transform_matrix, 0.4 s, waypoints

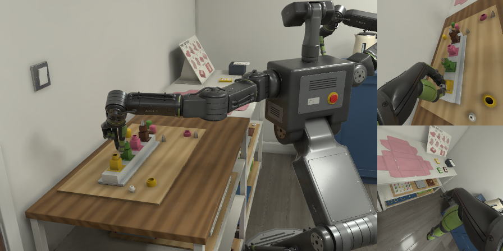R 382 -306 314, 0 0 -100, 100 0 0, 96, tips 15 -12 123, 21 106 124, 4 106 125, -13 107 122, -28 104 102. L 42 738 145, 1 0 -100, -100 -3 -1, 9, tips 15 -35 124, 24 -57 125, 6 -60 126, -10 -41 58, -21 -40 53. Base. Camera -1220 925 707, 88 -31 -36, -34 -94 -3
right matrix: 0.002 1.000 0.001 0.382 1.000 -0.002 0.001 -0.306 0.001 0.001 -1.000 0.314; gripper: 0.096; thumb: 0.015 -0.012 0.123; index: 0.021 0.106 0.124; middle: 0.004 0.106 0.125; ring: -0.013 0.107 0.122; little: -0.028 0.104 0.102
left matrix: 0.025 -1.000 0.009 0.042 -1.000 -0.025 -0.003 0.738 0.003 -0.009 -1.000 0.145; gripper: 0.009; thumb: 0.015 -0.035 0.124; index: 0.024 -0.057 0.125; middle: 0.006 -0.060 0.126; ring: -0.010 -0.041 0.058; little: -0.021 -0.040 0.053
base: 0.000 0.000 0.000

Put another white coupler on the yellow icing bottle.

right matrix: 0.001 1.000 -0.001 0.382 1.000 -0.001 0.002 -0.306 0.002 -0.001 -1.000 0.314
left matrix: 0.035 -0.999 0.000 0.072 -0.999 -0.035 0.001 0.756 -0.001 0.000 -1.000 0.144; gripper: 0.000; thumb: 0.015 -0.043 0.122; index: 0.023 -0.055 0.125; middle: 0.006 -0.055 0.123; ring: -0.011 -0.042 0.057; little: -0.021 -0.041 0.052
